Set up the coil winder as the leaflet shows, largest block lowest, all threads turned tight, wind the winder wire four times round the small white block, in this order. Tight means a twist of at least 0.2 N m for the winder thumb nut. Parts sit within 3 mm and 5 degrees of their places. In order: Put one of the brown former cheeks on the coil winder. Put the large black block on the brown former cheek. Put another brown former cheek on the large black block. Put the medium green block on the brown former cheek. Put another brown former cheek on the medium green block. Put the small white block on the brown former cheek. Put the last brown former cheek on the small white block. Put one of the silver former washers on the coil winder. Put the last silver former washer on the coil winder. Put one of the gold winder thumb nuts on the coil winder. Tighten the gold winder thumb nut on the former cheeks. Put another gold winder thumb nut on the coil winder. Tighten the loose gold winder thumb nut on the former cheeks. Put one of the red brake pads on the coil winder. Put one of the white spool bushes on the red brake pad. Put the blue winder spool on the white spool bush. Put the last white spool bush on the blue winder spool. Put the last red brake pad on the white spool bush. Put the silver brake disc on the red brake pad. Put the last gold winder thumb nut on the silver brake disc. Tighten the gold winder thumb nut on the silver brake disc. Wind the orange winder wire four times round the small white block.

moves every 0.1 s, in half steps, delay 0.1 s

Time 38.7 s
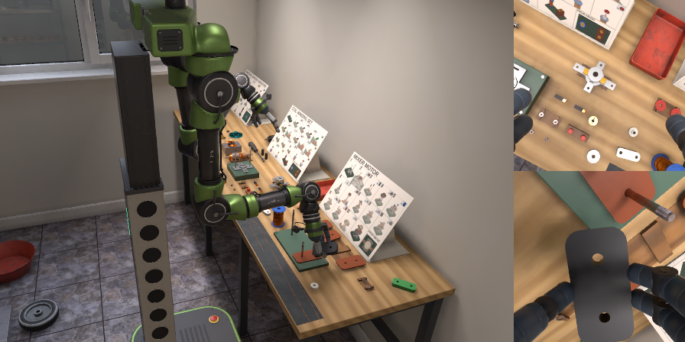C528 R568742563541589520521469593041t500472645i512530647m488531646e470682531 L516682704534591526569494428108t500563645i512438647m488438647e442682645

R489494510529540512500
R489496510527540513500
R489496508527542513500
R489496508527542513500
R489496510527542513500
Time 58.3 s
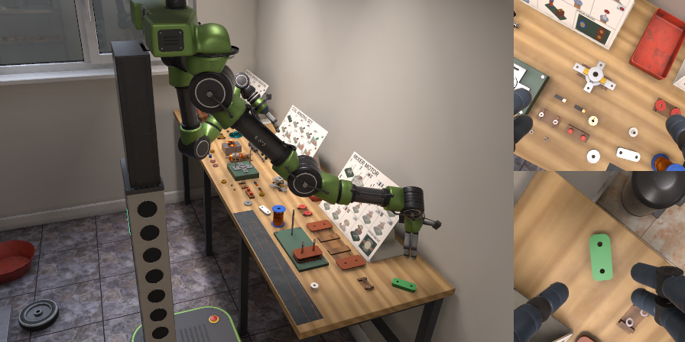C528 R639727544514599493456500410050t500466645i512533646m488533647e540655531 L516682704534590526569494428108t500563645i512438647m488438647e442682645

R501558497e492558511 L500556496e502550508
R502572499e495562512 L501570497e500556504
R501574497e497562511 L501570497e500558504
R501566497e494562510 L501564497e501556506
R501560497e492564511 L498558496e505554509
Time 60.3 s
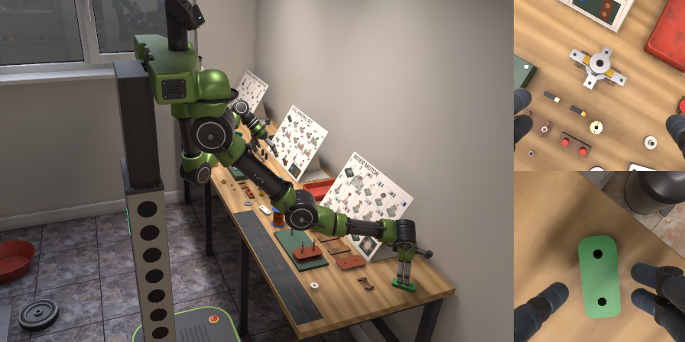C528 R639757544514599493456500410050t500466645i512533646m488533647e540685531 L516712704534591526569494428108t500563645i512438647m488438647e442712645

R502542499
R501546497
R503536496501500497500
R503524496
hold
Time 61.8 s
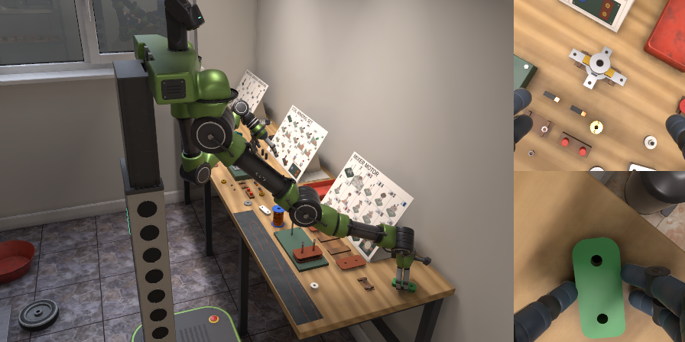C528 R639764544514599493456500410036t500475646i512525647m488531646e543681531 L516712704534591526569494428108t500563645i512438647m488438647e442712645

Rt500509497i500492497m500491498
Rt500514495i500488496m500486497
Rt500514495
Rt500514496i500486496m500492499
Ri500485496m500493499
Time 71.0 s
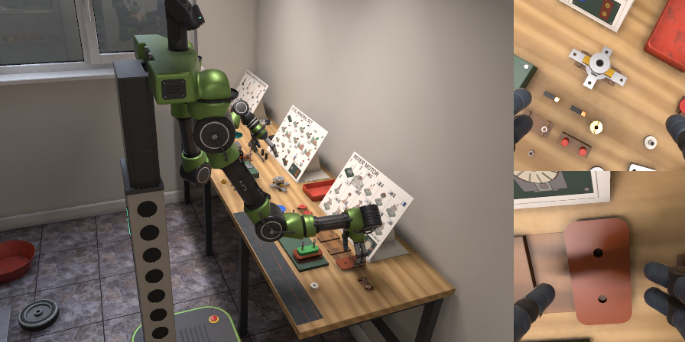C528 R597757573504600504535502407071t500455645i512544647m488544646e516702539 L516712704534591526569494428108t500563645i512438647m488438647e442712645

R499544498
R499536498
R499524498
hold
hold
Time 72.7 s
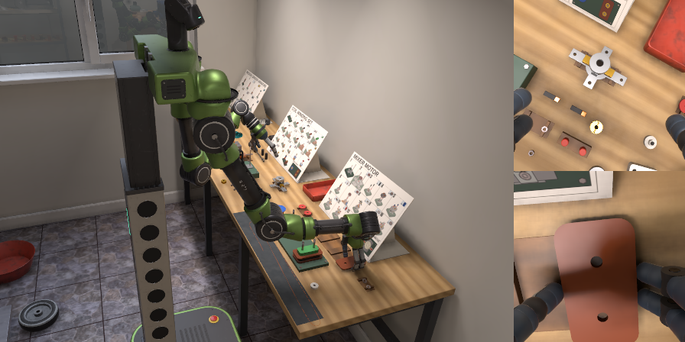C528 R597764573504600503535502407057t500463645i512537646m488537646e516702539 L516712704534591526569494428108t500563645i512438647m488438647e442712645

Rt500503500i500498500m500499500
Rt500507499i500495500m500496500
Rt500510498i500493499m500494499
Rm500493499
Rt500509499i500492499m500491499
Rt500508499
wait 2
R499480498501500497500
R495456498502500495500
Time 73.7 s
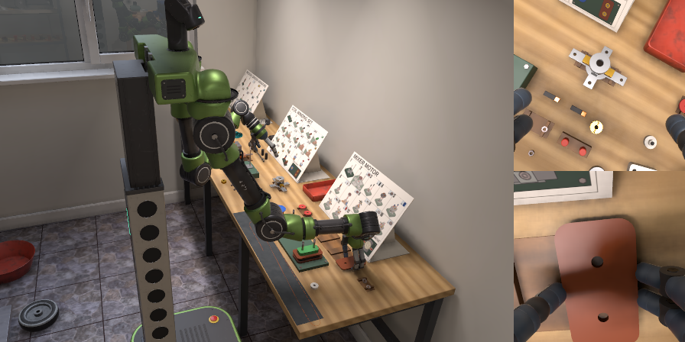C528 R597764573504600503535502407054t500465645i512536646m488536646e516702539 L516712704534591526569494428108t500563645i512438647m488438647e442712645

R478424500506500486500
R454406502507500478500
R424400506506500481500
R401406509
R385420513503500496500
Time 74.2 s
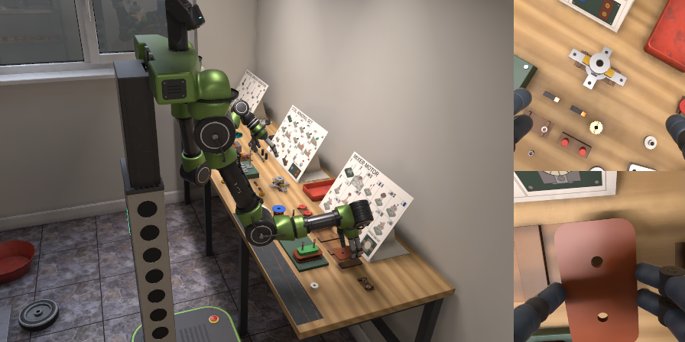C528 R591750574514599506536501407054t500465645i512536646m488536646e506706538 L516712704534591526569494428108t500563645i512438647m488438647e442712645

R375436516
R366456516
R366474516500502504500
R387498512496502514500
R419520509491502521500
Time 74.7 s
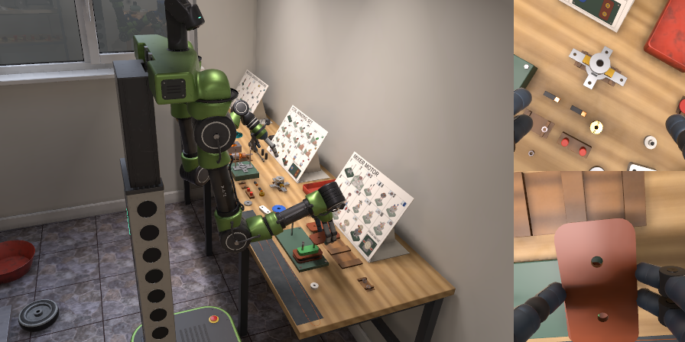C528 R567737577516598507535501406054t500465645i512536646m488536646e485712536 L516712704534591526569494428108t500563645i512438647m488438647e442712645

R454534504491500521500
R480540501
R493528499497500508500
hold
hold
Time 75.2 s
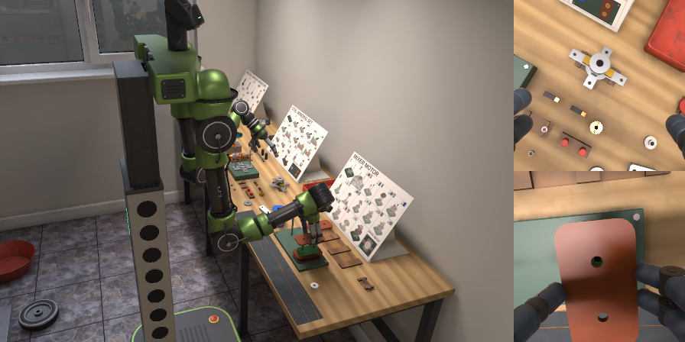C528 R556742579505600502535500406054t500465645i512536646m488536646e480712535 L516712704534591526569494428108t500563645i512438647m488438647e442712645

hold
hold
R501502497
R501506497
R500508496
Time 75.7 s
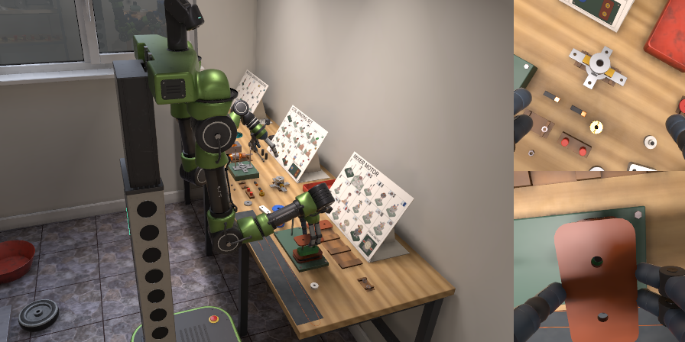C528 R556743579505600502535500406054t500465645i512536646m488536646e481712535 L516712704534591526569494428108t500563645i512438647m488438647e442712645

R500512496502498499500
R500514496
R500514496
R499510498500500500500
hold
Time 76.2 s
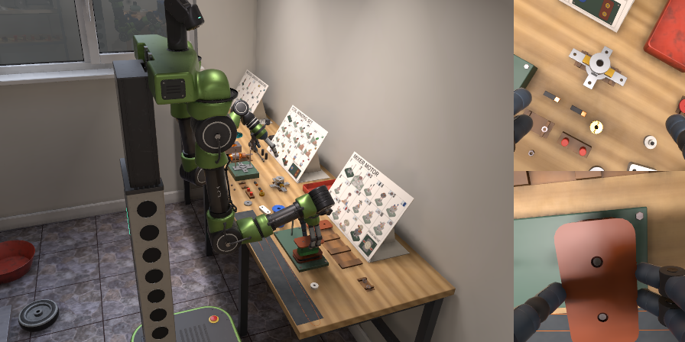C528 R556745579505600503535501406054t500465645i512536646m488536646e480712535 L516712704534591526569494428108t500563645i512438647m488438647e442712645

R499502498
hold
hold
R500516496
R500530496
R498540496
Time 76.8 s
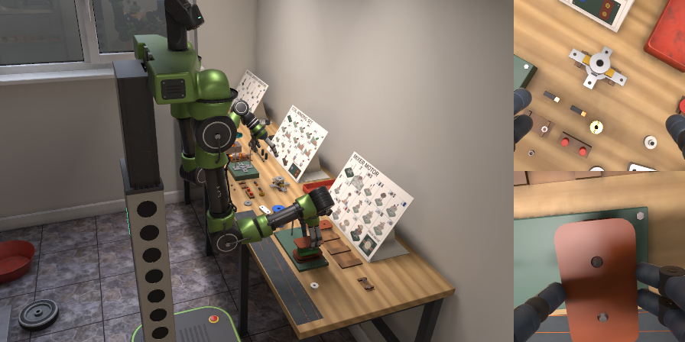C528 R556746579505600503535501406054t500465645i512536646m488536646e480712535 L516712704534591526569494428108t500563645i512438647m488438647e442712645

R499540498t500506499i500494499m500494499
R499534498t500502500i500498500m500498500
R499526498t500499500i500501500m500501500
R498518496t500498500i500502500m500502500
Rt500497500i500504500m500504500
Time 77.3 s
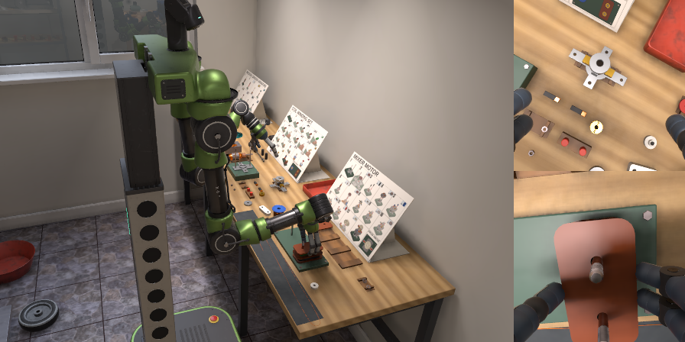C528 R556753579505600503535501406056t500463645i512537647m488537646e478712534 L516712704534591526569494428108t500563645i512438647m488438647e442712645

R500504496t500496500i500505500m500504500
Rt500495500i500504500
Ri500502500
hold
hold
hold
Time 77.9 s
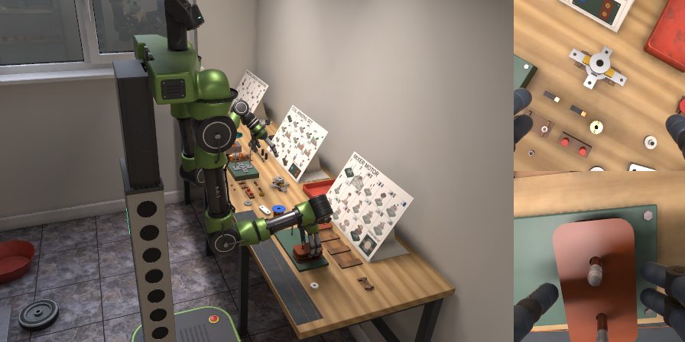C528 R556753579505600503535501406066t500458645i512541647m488541646e478712534 L516712704534591526569494428108t500563645i512438647m488438647e442712645

R499482498
R501462497
R503434492503504496500
R507418483503508494500
R515410460507516487500
R527412436508522485500
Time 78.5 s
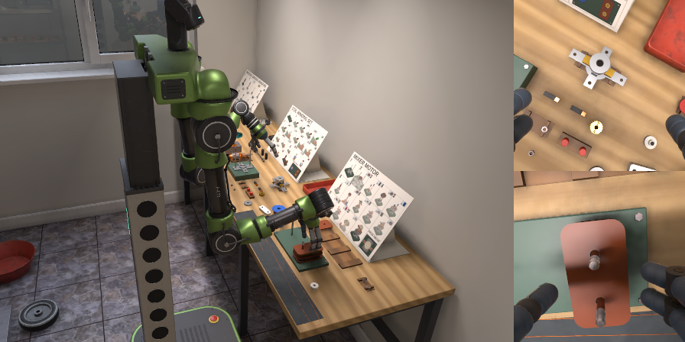C528 R556745578507600503534501406066t500458645i512541647m488541646e479712534 L516712704534591526569494428108t500563645i512438647m488438647e442712645

R538416417508526480500
R542422408508526480500
R545424404507526478500
R546428403507526478500
R545430402504528478500
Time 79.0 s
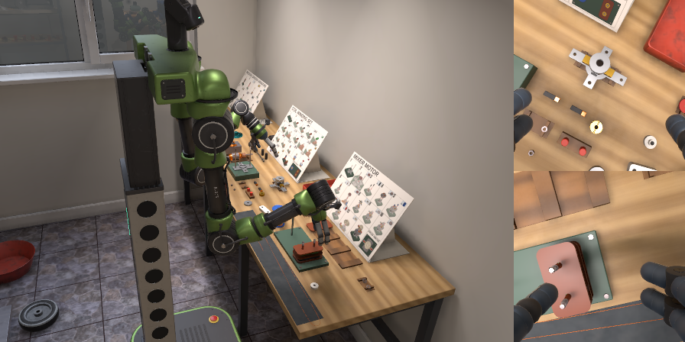C528 R563727563520598507518503402066t500458645i512541647m488541646e479712533 L516712704534591526569494428108t500563645i512438647m488438647e442712645

R545434402504528478500
R544442407504528478500
R540454416502526478500
R528474438501522481500
R516490458499516485500
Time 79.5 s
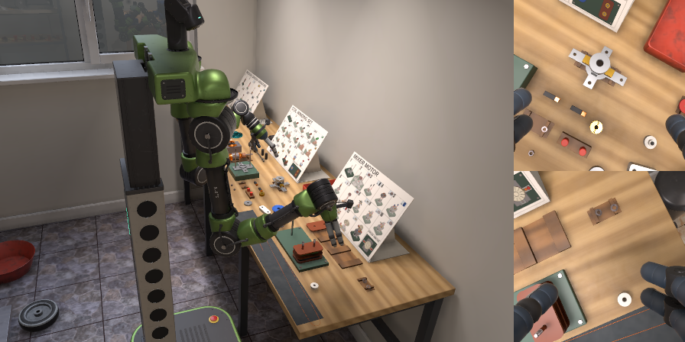C528 R573714545536593505500506400066t500458645i512541647m488541646e483712531 L516712704534591526569494428108t500563645i512438647m488438647e442712645

R509500477500510491500
hold
hold
hold
hold
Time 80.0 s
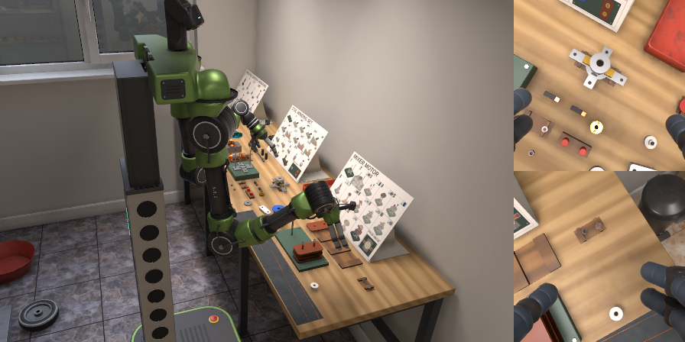C528 R576712540542591502492506400066t500458645i512541647m488541646e481712531 L516712704534591526569494428108t500563645i512438647m488438647e442712645

hold
R498498496 L498498496
R498490496e495490503 L498490496e502488508
R498478496e495476503 L498476496e502476508
R501464497e493460504 L501462497e502458508
R499450498e495450503 L500448496e503448510
R499438498e499444503 L500436496e507442512
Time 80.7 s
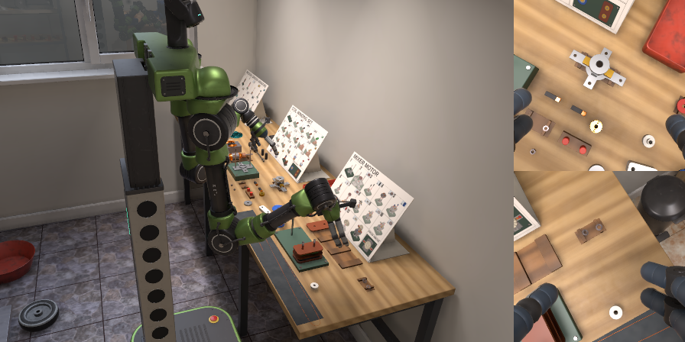C528 R575709540542591502492506400066t500458645i512541647m488541646e481709531 L516709704534591526569494428108t500563645i512438647m488438647e442709645

R498432496e502442504 L500430496e508440516
R500436496e499442503 L501434497e507440514
R500442496e497442504 L501440497e504440512
R500446496e495444503 L499444498e502442508
R500446496e495444503 L498444496e502442508
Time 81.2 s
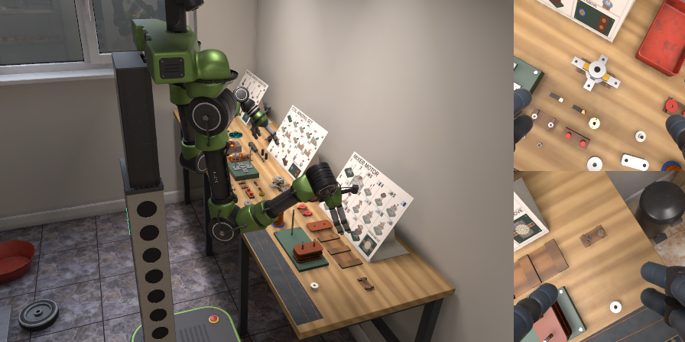C528 R575696540542591502492506400066t500458645i512541647m488541646e482697531 L516696704534591525569494428108t500563645i512438647m488438647e443697646

R498444496e495444503 L498444496e503442510
R499444498e496444505 L500442496e503442510
R499446498e493444504 L500444496e503442510
R501448497e493444504 L501444497e503442510
R500446496e493444504 L501444497e502442508
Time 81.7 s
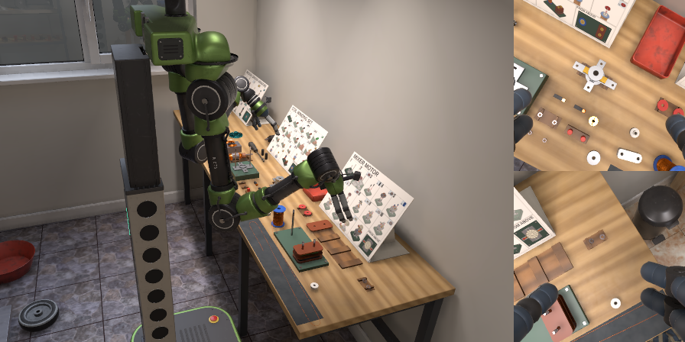C528 R575684540542591502492506400066t500458645i512541647m488541646e483686531 L516684704534591526569494428108t500563645i512438647m488438647e443686646

R500444496e493444504 L498442496e503442510
R498444496e493444504 L498444496e503442510
R498446496e493444504 L498446496e502442508
R498452496e489444506 L500450496e501442506
R500460496e485446506 L500458496e499444503
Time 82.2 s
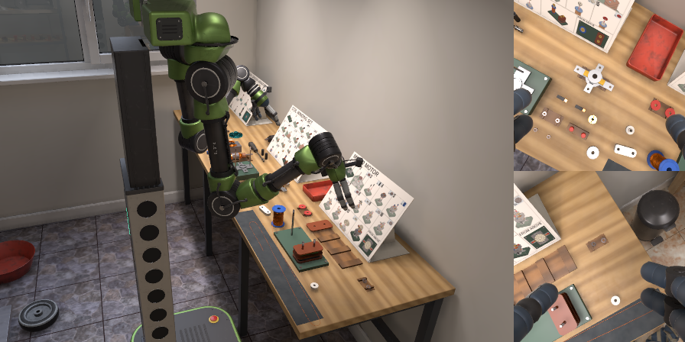C528 R575673540542591502492506400066t500458645i512541647m488541646e483674531 L516673704534591526569494428108t500563645i512438647m488438647e442674645

R500474496e485460506 L500472496e500460504
hold
hold
hold
L500496496504504495500t500497500i500502500m500502500
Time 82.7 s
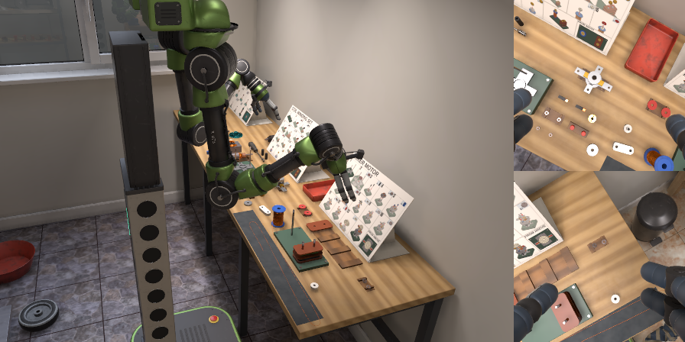C528 R575668540542591502492506400066t500458645i512541647m488541646e481667531 L516667704534591526569494428108t500563645i512438647m488438647e442667644

L499494494510508488500t500488500i500510500m500510500
L497496490516514483500t500487500i500511500m500511500
L494500485520520478500t500487500i500511500m500511500
L494510480524526476500t500488500i500511500m500511500
L496520475525530475500t500487500i500512500m500512500
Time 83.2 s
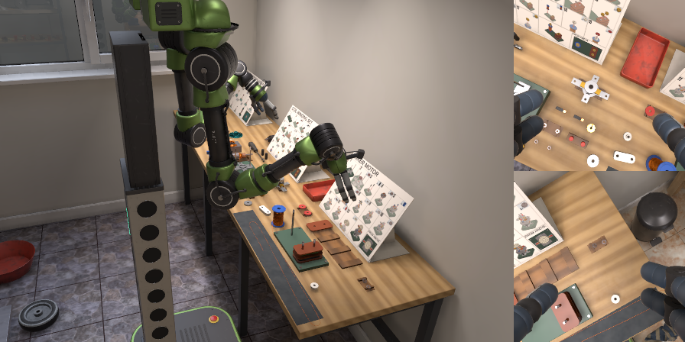C528 R575667540542591502492506400066t500458645i512541647m488541646e481667531 L516667704543586529564494423085t500551645i512449647m488449647e438667641

L498534470526534480500t500488500i500512500m500512500
L498546465525538487500t500488500i500512500m500512500
L499560460520540499500t500490500i500512500m500512500
L499570455515542508500t500495500i500506500m500506500
L500578453512544514500t500496500i500505500m500505500
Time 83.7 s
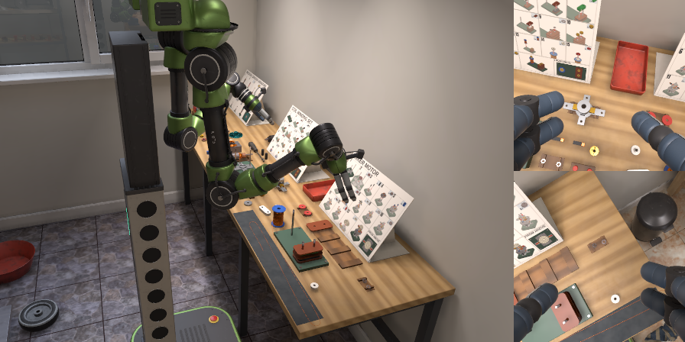C528 R575667540542591502492506400066t500458645i512541647m488541646e482667531 L516673699560574530544501410051t500533645i512465647m488465647e431667630

L501584450509544518500
L501588450510544519500t500492498i500507498m500507498
L501590450510544519500t500498499i500502499m500502499
L500594448512544519500t500493499i500506499m500506499
L500596448512544519500t500503501i500499501m500499501
